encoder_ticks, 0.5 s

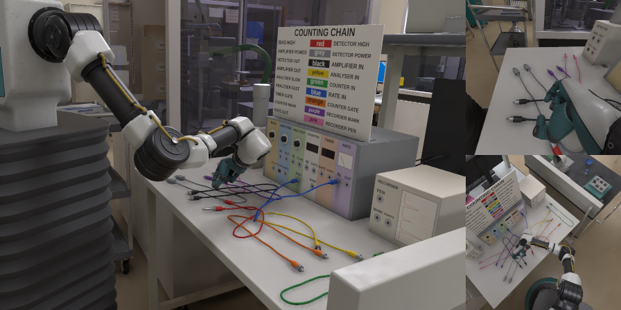R joints 4 43 94 88 -79 -26, 380 -305 840, -32 42 -85, 79 61 0, 17, tips 17 25 106, 17 69 107, 6 44 75, -10 41 67, -22 39 59. Torso joints 380. Base. Camera -538 -1011 1266, 79 55 -27, 58 -82 3
2092,2539,3122,3048,1145,1756,17,17,25,106,17,69,107,6,44,75,-10,41,67,-22,39,59,380,0,0,2048

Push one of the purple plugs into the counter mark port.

2092,2541,3119,3051,1146,1753,16,17,25,106,17,69,107,6,44,75,-10,41,67,-22,39,59,380,-2,-2,2058
